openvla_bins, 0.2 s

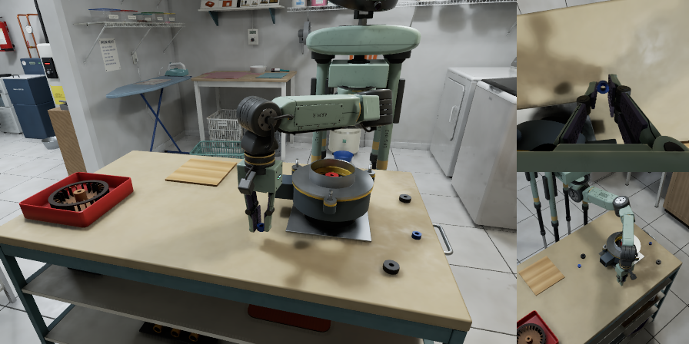R 7 113 700, 2 91 42, -92 -14 36, 17. Base. Camera 456, -3 -91 -42

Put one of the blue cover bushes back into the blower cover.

138 99 115 127 105 118 19 128 128 128
